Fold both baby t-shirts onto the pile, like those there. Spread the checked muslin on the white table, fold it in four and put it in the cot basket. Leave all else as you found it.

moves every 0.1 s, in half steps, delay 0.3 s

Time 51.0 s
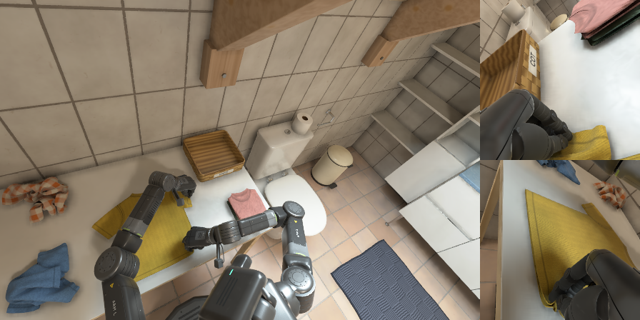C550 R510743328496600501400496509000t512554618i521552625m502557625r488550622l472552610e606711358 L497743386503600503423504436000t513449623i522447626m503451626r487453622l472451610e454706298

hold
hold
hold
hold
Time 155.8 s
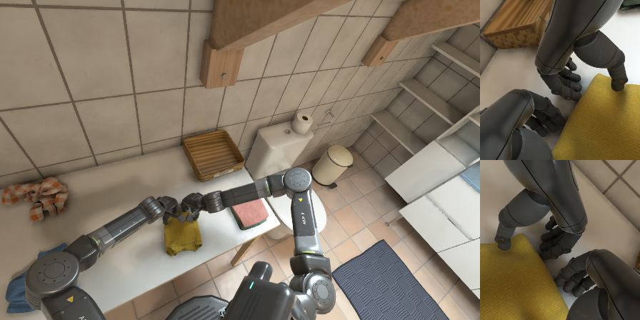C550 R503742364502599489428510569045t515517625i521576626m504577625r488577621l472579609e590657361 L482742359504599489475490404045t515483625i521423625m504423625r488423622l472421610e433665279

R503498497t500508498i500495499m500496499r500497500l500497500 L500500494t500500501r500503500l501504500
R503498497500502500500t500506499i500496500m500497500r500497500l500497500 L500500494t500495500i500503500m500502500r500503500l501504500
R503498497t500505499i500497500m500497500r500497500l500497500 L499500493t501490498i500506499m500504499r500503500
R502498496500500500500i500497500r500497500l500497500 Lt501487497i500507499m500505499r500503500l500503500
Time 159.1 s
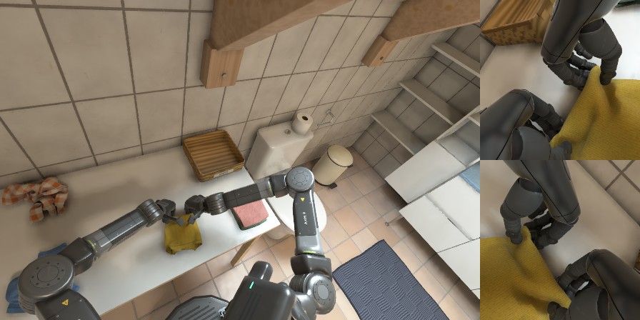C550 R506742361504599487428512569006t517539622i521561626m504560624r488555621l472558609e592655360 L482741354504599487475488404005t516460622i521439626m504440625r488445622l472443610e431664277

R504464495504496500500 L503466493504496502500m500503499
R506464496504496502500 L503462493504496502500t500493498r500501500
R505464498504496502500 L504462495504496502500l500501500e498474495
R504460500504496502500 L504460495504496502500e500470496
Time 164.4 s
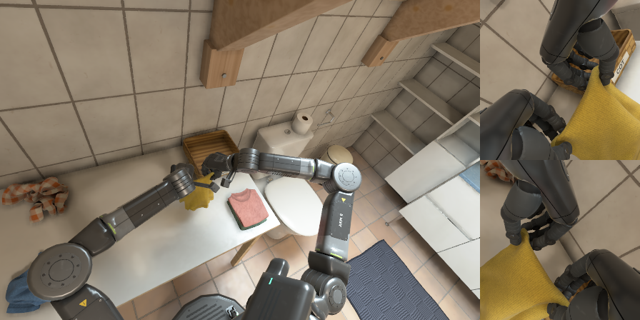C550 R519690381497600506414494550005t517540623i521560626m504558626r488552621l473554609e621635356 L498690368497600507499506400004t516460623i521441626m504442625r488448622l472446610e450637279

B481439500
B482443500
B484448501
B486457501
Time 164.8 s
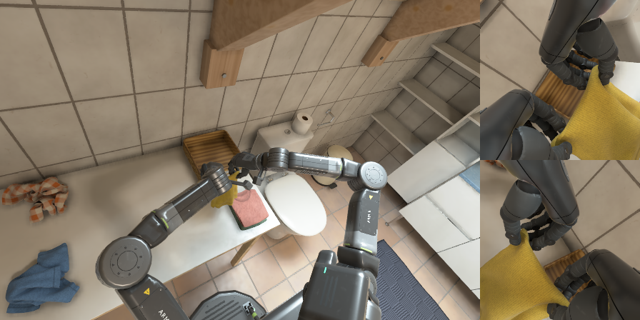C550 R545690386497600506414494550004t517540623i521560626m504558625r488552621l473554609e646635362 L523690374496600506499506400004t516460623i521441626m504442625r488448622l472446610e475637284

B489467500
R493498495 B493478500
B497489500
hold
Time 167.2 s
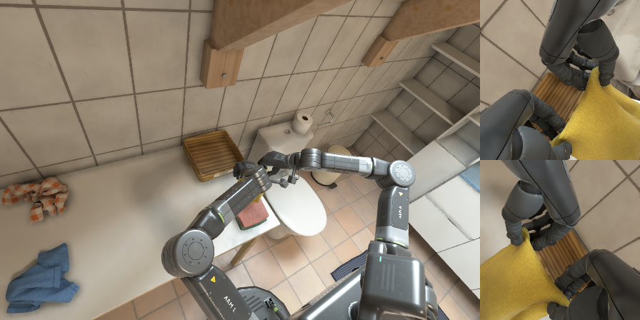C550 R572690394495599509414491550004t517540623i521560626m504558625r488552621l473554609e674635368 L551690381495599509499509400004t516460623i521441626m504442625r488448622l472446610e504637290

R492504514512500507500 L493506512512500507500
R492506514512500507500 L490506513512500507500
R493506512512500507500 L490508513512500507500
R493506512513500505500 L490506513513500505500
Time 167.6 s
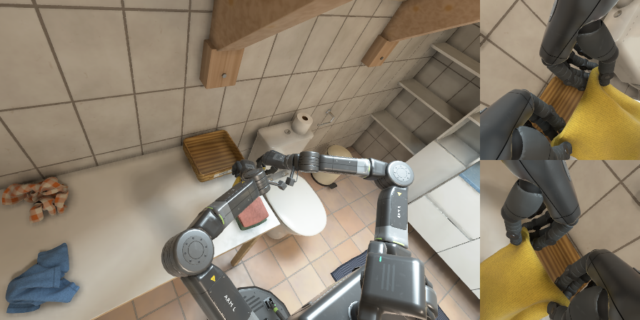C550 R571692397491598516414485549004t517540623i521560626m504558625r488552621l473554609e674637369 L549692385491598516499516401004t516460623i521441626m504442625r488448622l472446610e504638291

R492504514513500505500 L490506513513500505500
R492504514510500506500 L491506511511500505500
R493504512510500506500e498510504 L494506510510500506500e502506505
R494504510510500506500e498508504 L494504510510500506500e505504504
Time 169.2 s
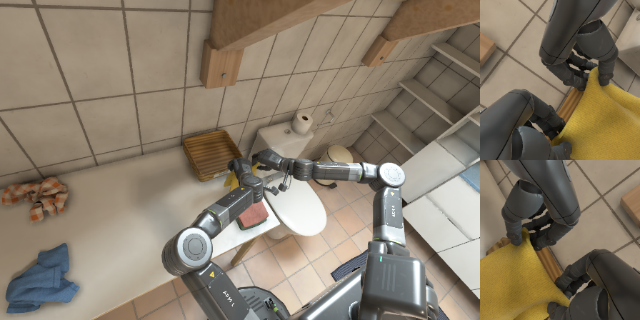C550 R566696406480591535417465544004t517540623i521560626m504558625r488552621l473554609e673644371 L545696394480591535495535406004t516460623i521441626m504442625r488448622l472446610e503644293

hold
hold
hold
hold
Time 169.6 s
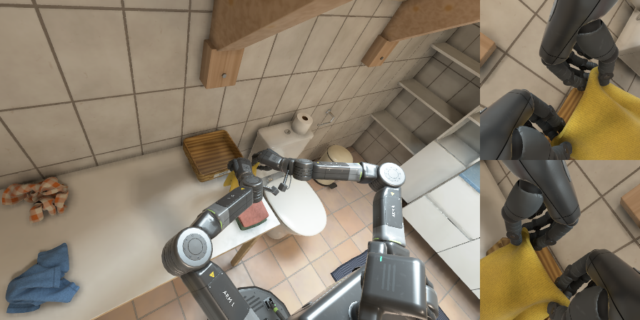C550 R566696406480591535417465544004t517540623i521560626m504558625r488552621l473554609e673644371 L545696394480591535495535406004t516460623i521441626m504442625r488448622l472446610e503644293

hold
R501502498 L499502497
R501508498502500501500 L499508497502500501500
R501510498 L499512497
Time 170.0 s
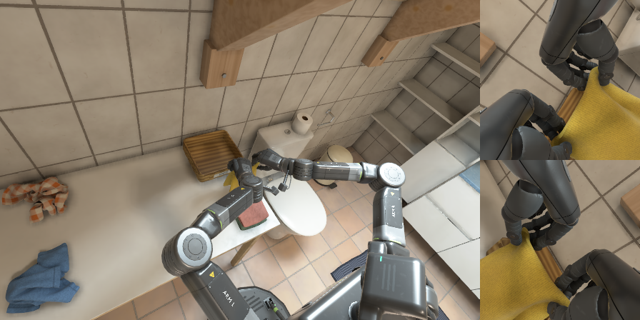C550 R566696406480591535417465544004t517540623i521560626m504558625r488552621l473554609e673644371 L545696394480591535495535406004t516460623i521441626m504442625r488448622l472446610e503644293

R501512498 L500512496
R501512498502500501500 L500512496502500501500
R502512496 L500512496
R502510496504500502500 L499512497504500502500
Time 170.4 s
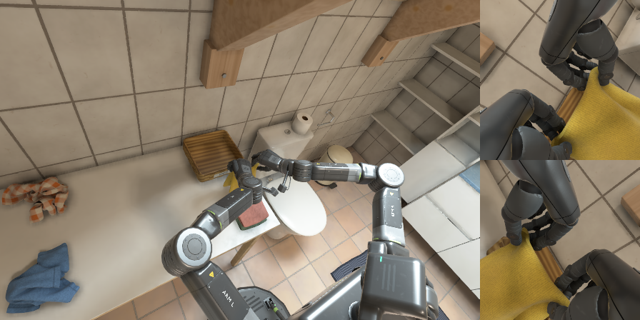C550 R566697406480591536417465543004t517540623i521560626m504558625r488552621l473554609e673645371 L545697394480591536495536407004t516460623i521441626m504442625r488448622l472446610e503645294

R501510498 L499510497
R501508498504500502500 L500508496504500502500
R502506496 L500506494
R505506489503500503500 L503506488504500502500
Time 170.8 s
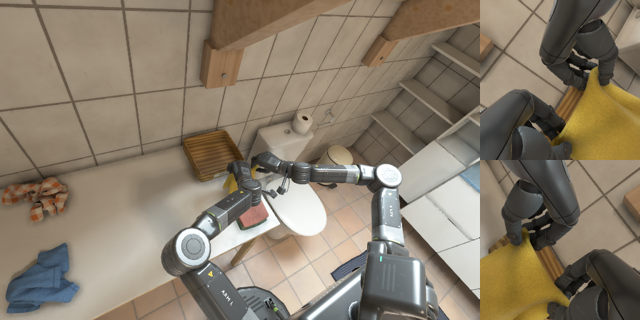C550 R566700406479590537417463543004t517540623i521560626m504558625r488552621l473554609e674648372 L545701394479590537495537407004t516460623i521441626m504442625r488448622l472446610e503648294

R507502483 L505502483503500503500
R512502477504500502500 L510502476503500503500
R514502471506500502500 L513500473506500502500e497498497
R518502468506500502500e519508497 L516502468506500502500
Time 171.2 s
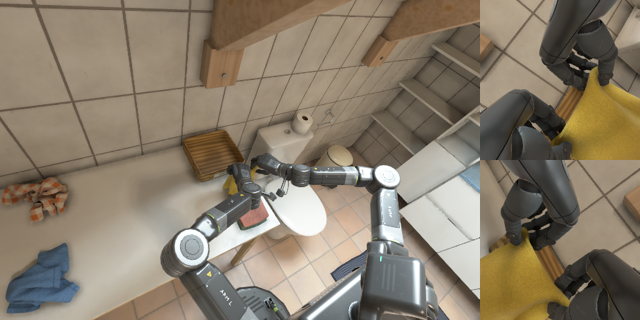C550 R567702405478589539418461542004t517540623i521560626m504558625r488552621l473554609e675651372 L545702392478589539495539408004t516460623i521441626m504442625r488448622l472446610e502649294

R518502468506500502500e517506496 L517502466506500502500
R518502468506500502500 L518504468506500502500
R518508468506500502500 L515508469505500504500
R514508471505500504500 L514508471505500504500
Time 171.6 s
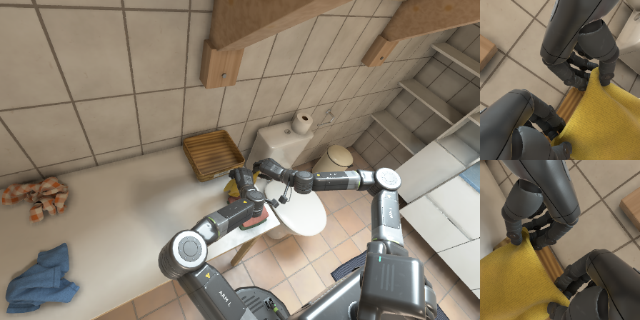C550 R570703399476588542419459541004t517540623i521560626m504558625r488552621l473554609e679653372 L548703387476588542493542409004t516460623i521441626m504442625r488448622l472446610e501649293

R514508471507500505500 L515508469506500502500
R514510471507500503500 L515510469507500503500
R515512469507500503500t500509497 L515512469507500505500
R517512470507500503500 L514514471507500505500
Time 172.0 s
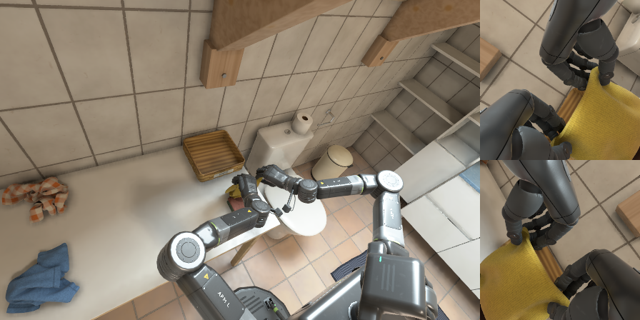C550 R573704394475586545420456539004t517540623i521560626m504558625r488552621l473554609e682656371 L551704382474586545493545411004t516460623i521441626m504442625r488448622l472446610e500651292

R516514472507500503500 L514516471507500503500e504512506
R514516471507500505500 L514516471507500503500
R513516473507500505500 L514516471507500505500
R513516473507500503500e507516499 L513518473507500505500
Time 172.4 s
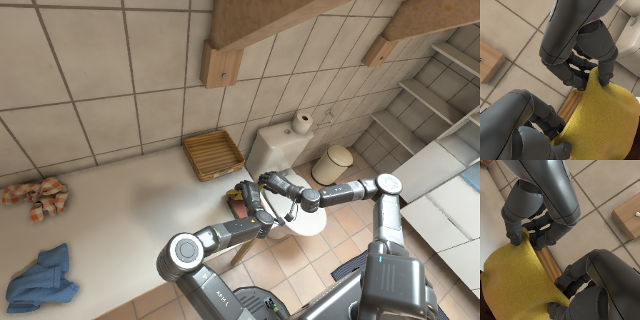C550 R576707388472582550421451537004t517540623i521560626m504558625r488552621l473554609e685661370 L555707376472582550491549413004t516460623i521441626m504442625r488448622l472446610e500655293

R513518473507500503500 L513518473507500503500
R513520473507500503500 L511520474507500503500
R513522475506500502500 L512522472505500504500
R512522477506500502500 L511522474505500504500
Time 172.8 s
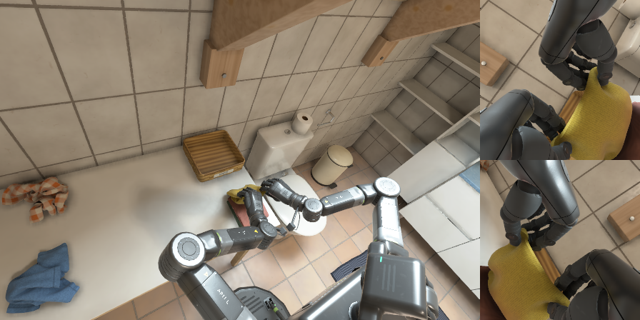C550 R579710384470579553422447535004t517540623i521560626m504558625r488552621l473554609e686665370 L557711371470579553490553416004t516460623i521441626m504442625r488448622l472446610e501658294

R511524479506500502500 L512522477506500502500e511520511
R511524479507500503500 L509522480507498503500e512520512
R510522480505500504500 L508522482e511520511
R509520484505500504500 L508522482505500504500
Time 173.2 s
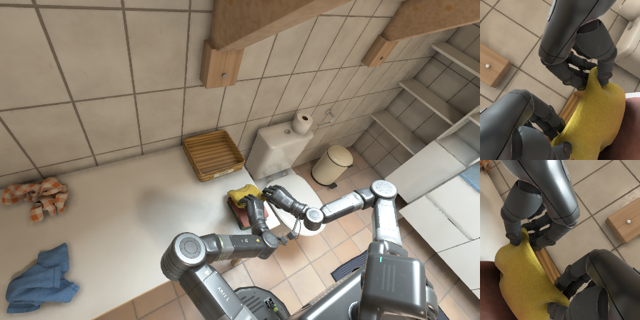C550 R581715379468576556424444532004t517540623i521560626m504558625r488552621l473554609e687670370 L560715367468576556488556418004t516460623i521441626m504442625r488448622l472446610e502663296

R508522486506500502500 L507522483505500504500
R508520486506500502500 L506520485506500502500
R506520485506500502500 L506520485506500502500
R505520487506500502500e496514498 L506520485506500502500
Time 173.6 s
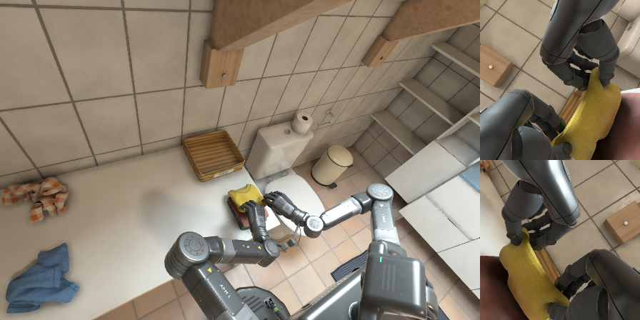C550 R583720375466573559425441530004t517540623i522560626m504558625r488552621l473554609e688675369 L562720363466573559488559420004t516460623i521441626m504442625r488448622l472446610e504667298

R505518487506500502500 L503518488506500502500
R505516489 L502518490504500502500
R505518489504500502500 L502518490503500503500
R503514493504500502500 L502514490503500503500
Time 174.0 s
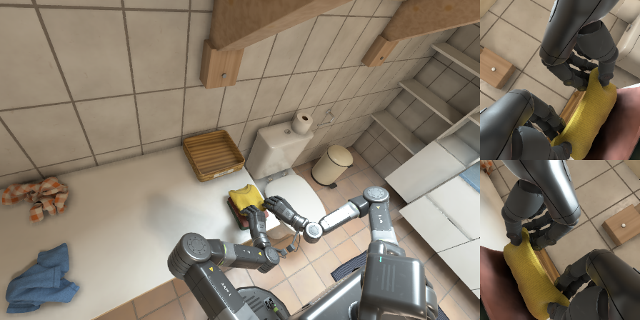C550 R585725373465570562426438528004t517540623i522560626m504558625r488552621l473554609e688679368 L563725361465570562486562423004t516460623i521441626m504442625r488448622l472446610e506672299

R503512493504500502500 L501512492504500502500
R502506494 L500506494
Le505498504
L499498497
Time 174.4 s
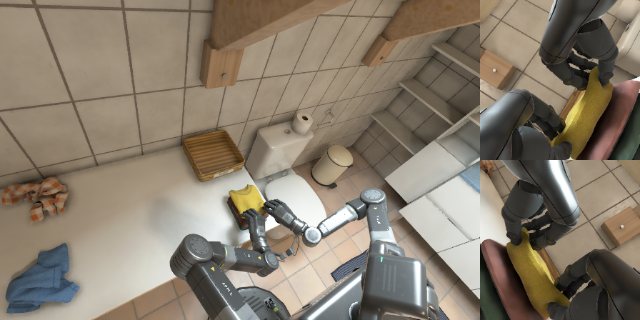C550 R586728372464568564427437526004t517540623i522560626m504558625r488552621l473554609e687682368 L564728359463568564485563424004t516460623i521441626m504442625r488448622l472446610e507676300

hold
hold
R499500497502500501500 L500500496502500501500e499510497
R502502496504500502500 L502502496504500502500e498520495
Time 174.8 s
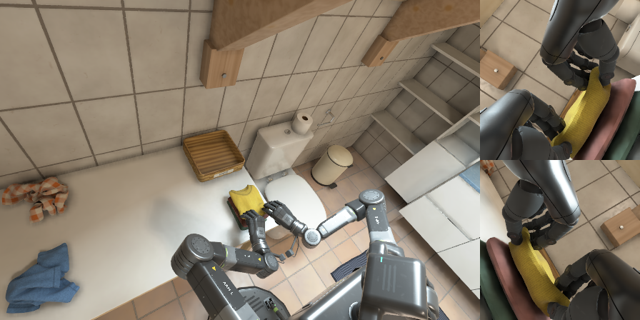C550 R586729371464567565427436525004t517540623i522560626m504558625r488552621l473554609e687683368 L564729359463567564485564425004t516460623i521441626m504442625r488448622l472446610e508676301

R502504496504500502500 L502504494506500502500e497526492
R504504495505500504500 L502504494506500502500e499526493
R502506494505500504500 L500506494505500504500e499526493
R504506495506500502500 L500506496505500504500e499526493
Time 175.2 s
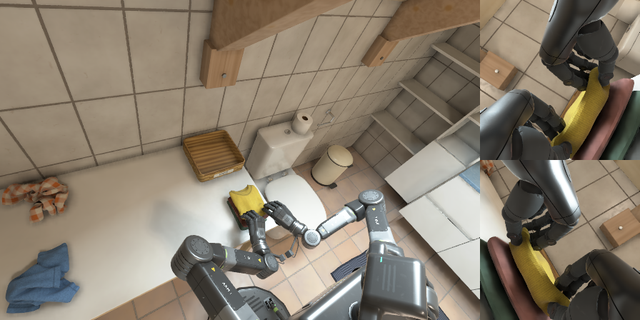C550 R586730371463566565428435525004t517540623i522560626m504558625r488552621l473554609e687684368 L565730359463566565485565426004t516460623i521441626m504442625r488448622l472446610e508678300

R502502496506500502500 L502504496506500502500e498526490
R502502496504500502500 L502502496e498522490
R502502496t499506498i499492498m500498499r500502500l499502500 L500502496502500501500t500495498i500507498m500503499r500498500l500498500e499514493
Rt499499500i499497499m500500499r500505500l499506500 Lt500501500i500503499m500501500r500495500l500495500
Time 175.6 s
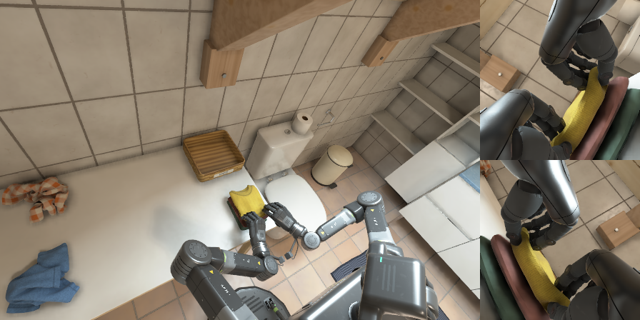C550 R587731371462563568429433522004t517540623i522560626m504558625r488552621l473554609e687686367 L565731358461563568483567428004t516460623i521441626m504442625r488448622l472446610e508684299

R501498498t498495501i500499499m500501500r500507500l499507500 L499498497t499505501i500500499m500499500r500493500l501494500
Rt498494501i500499499m500501500r500506500l500506500 Lt499505501r500494500l500494500
Lt499505501m500499500l500496500
Rt499494501i500500499m500502500r500504500l501503500 Lt499506501i500499500m500498500r500497500l500496500
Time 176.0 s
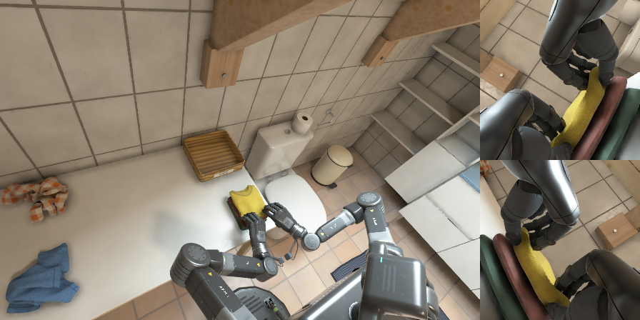C550 R587732370461562568430432522007t516537624i521560626m504559625r488556621l472559609e687687367 L565732358461562568483568429007t516463624i521440626m504441626r488443621l472442609e508687297

Ri500501499 Lt499506501i500499500m500498500
Rt500495500l500502500
Rt500495500 Lt500505501
Rt500494500i500502500m500502500r500502500l500503500 Lt500506501i500498500m500498500r500498500l500498500
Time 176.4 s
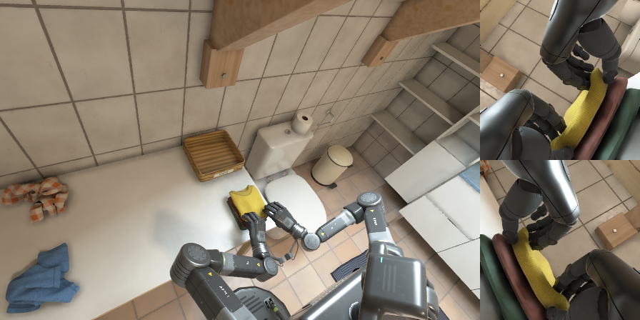C550 R587732370461562568430432522012t515534624i521561625m504560625r488561621l472563609e687687367 L565732358461562568483568429012t515466624i521439626m504440626r488439621l472437609e507687297

Rt500494501l500502500 L499498497t500506500
R499498497t501495501m500502500 Lt501506500m500498500r500498500
Lt501506500
Rt501494501i500502501m500502500r500502500l500502500 Lt501507501i500498500m500498500r500497500l500498500
R499498497t501494501m500502500 Lt501506501m500498500
Rt501492501i500504500m500504500r500503500l500504500 L502498496t501508501i500497500m500497500r500497500l500496500
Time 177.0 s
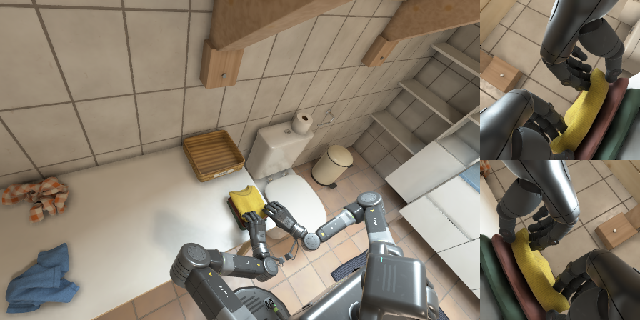C550 R587732370461562568430432522019t514529624i521563625m504563625r488564621l472566609e687687367 L565731358461562568483568429019t514471624i521437626m504437625r488436622l472434610e507687297

R501498498t501492501 Li500497500m500497500r500498500
R501498498 Lt501507500
hold
Rt501491500i500502500m500502500r500503500l500502500 Lt501508501i500498500m500498500r500497500l500498500
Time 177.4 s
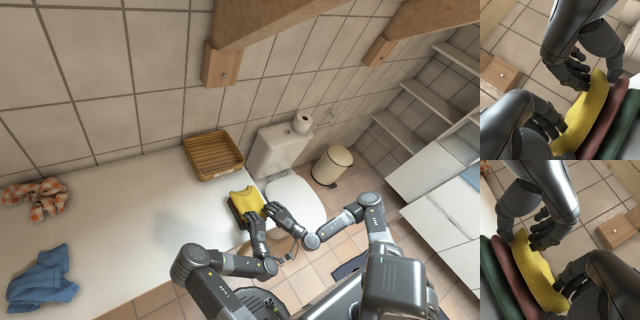C550 R587731370461562568430432522024t515527624i521566625m504566625r488567621l472569609e687687367 L565731358461562568483568429024t515473624i521434626m504434625r488433622l472431610e507687297

hold
R502498496t501490500i500503500m500503500r500503500l500503500 L500498496t501510501i500497500m500496500r500496500l500496500
Rt501490500r500502500l500503500
R502500496t501491501m500502500 L500500496t502509501
R502500494 L500500494t502508501
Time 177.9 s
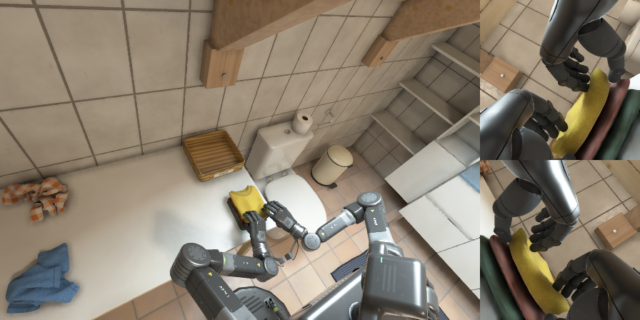C550 R587731370461562568430432521030t515524624i521569625m504569625r488570621l472571609e688686367 L566731358461562568483568429030t515476624i521431626m504431626r488430622l472429610e508687297

R503500493 L501500492
R504500491t502493501 L502500490
R505500489t502494501 L505500489498500499500
R507500488498500499500 L505500487
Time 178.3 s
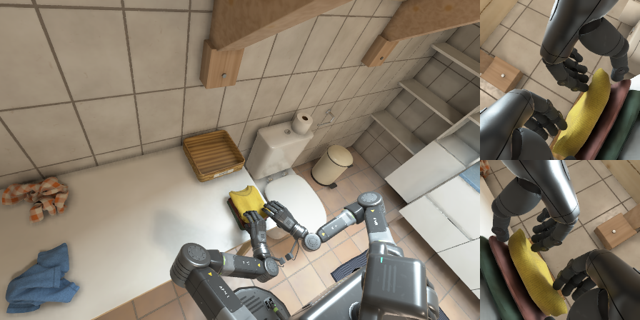C550 R587731370461562568430432521035t515521624i521571625m504571625r488571621l472574609e688686367 L566731357461562568483568429034t515478624i521429626m504428626r488428622l472426610e508687297

R508500486t502495501 L505500487498500499500e497516492
R508500486497500497500 L504500484e495522487
R506496485t500504500 L504496484499500497500t500497500e495520487
R506496485t499506499 L504496484t499494500
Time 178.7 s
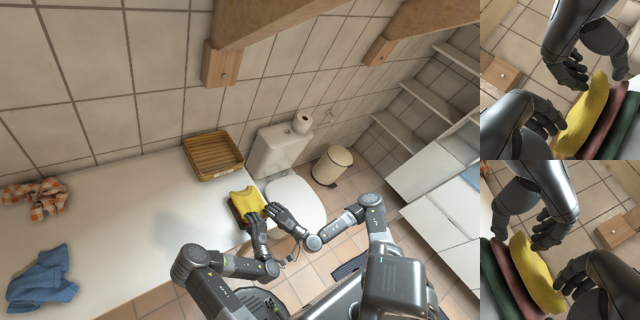C550 R589731368461562568430432522036t514520624i521571625m504571625r488571621l472574609e689687366 L567731356461562568483568428035t515479624i521429626m504428626r488428622l472426610e508687297

R508498486498500499500 L504498484498500499500
R508496486t499503500e502496501 L506498485t499496500
R507496488 L505498487498500499500
L501498492
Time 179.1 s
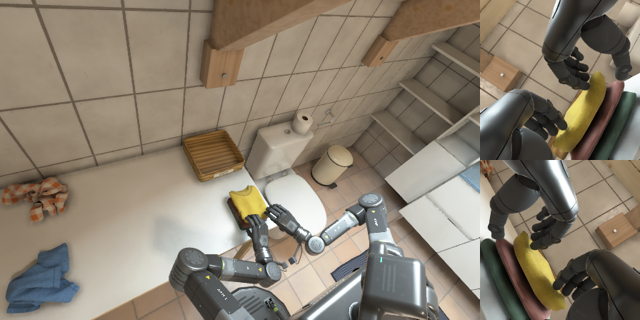C550 R590731365462564567429434523036t516520624i521571625m504572625r488571621l472574609e690687365 L568731352462564567484567427037t516481625i521429626m504428626r488428622l472426610e507691295

hold
R499500497 L499498497
hold
R499498497 L499498497
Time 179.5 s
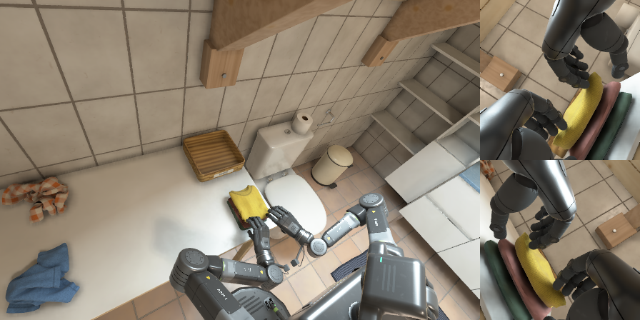C550 R592731364462564567429434523034t515522625i521571625m504572625r488571621l472574609e690687366 L569731351462565566484566427034t515478625i521429626m504428626r488428622l472426610e507692295

R495494496 L495494496
R490488492 L490490494
R487484490 L487484490
R485482489 L485484489
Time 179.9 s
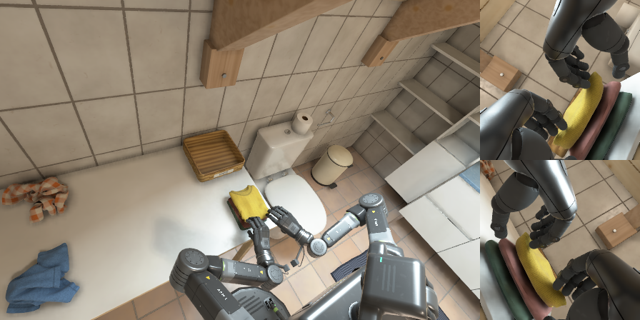C550 R592731364462564567429434523034t515522625i521571625m504572625r488571621l472574609e690687366 L569731350462565566484566427034t515478625i521429626m504428626r488428622l472426610e507692295

R485482489 L485484489
R485484489 L485484489
R487486490 L487484490
R489486491 L489486491
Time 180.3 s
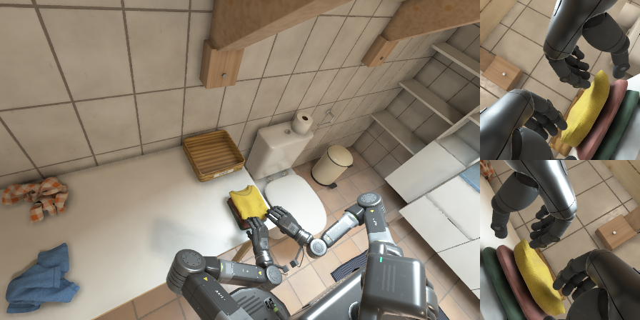C550 R590728362462564567429434523034t515522625i521571625m504572625r488571621l472574609e688687367 L567728349462565566484566427034t515478625i521429626m504428626r488428622l472426610e505690294

R493490495 L492492494
hold
hold
hold
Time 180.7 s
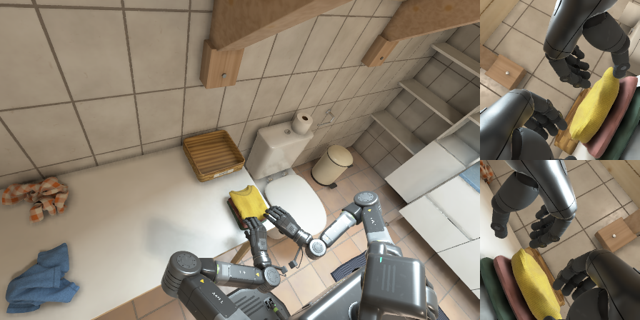C550 R587726361462564567429434523034t515522625i521571625m504572625r488571621l472574609e684688368 L564726347462565566484566427034t515478625i521429626m504428626r488428622l472426610e502688291

B500503500
B501513500
B502526500
B502540500
B502551500
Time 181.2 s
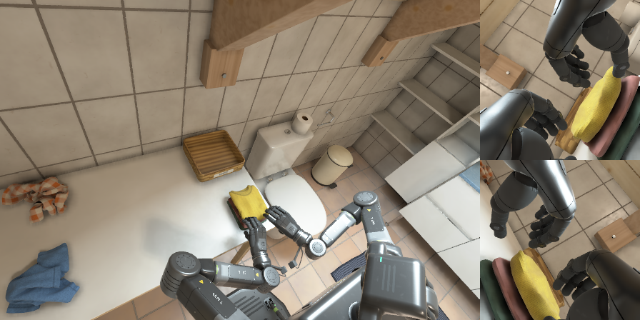C550 R587725360462564567429434523034t515522625i521571625m504572625r488571621l472574609e684688368 L563725347462565566484566427034t515478625i521429626m504428626r488428622l472426610e501688291

B503559500
B504563500
B504564500
B503560500
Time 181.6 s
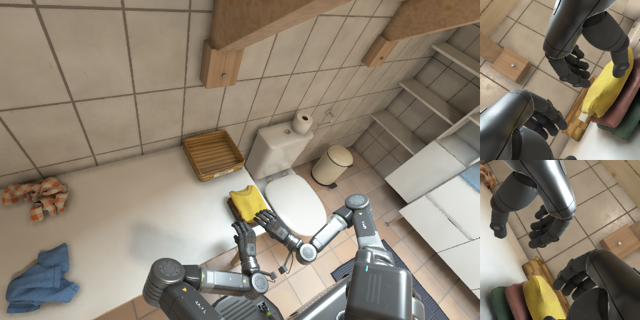C550 R573725354462564567429434523034t515522625i521571625m504571625r488571621l472574609e669688361 L550725340462565566484566427034t515478625i521429626m504428626r488428622l472426610e487688284

B503554500
B503544500
B502532500
B501518500
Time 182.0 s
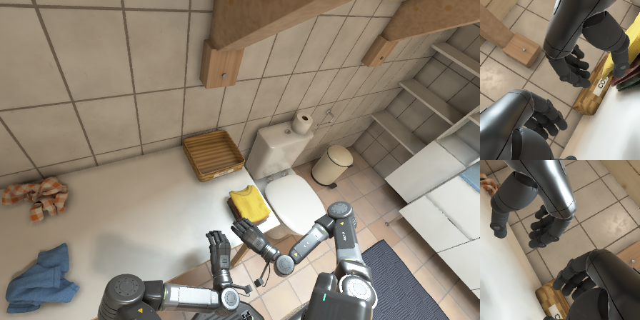C550 R549725342462564567428434523034t515522625i521571625m504572625r488571621l472574609e647688349 L526725329462565566484566427034t515478625i521429626m504428626r488428622l472426610e464688273

hold
hold
hold
hold
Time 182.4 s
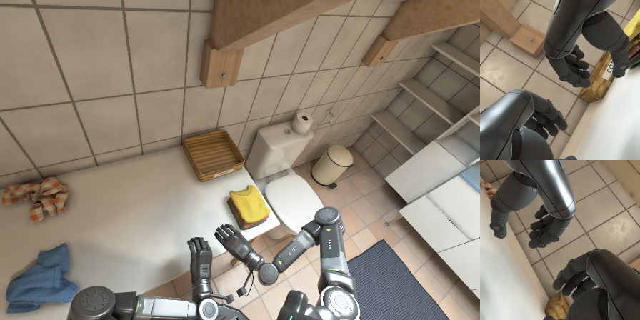C550 R536725335463564567428434523034t515522625i521571625m504572625r488571621l472574609e634688343 L512725322462565566484566427034t515478625i521429626m504428626r488428622l472426610e451688266

hold
hold
hold
hold
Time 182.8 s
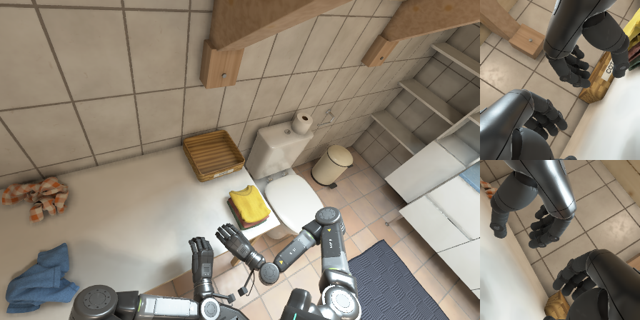C550 R537725336462564567429434523034t515522625i521571625m504571625r488571621l472574609e634688343 L514725322462565566484566427034t515478625i521429626m504428626r488428622l472426610e452688266

hold
L498498499
L496500500497498501500
L491502505495496502500e498508495
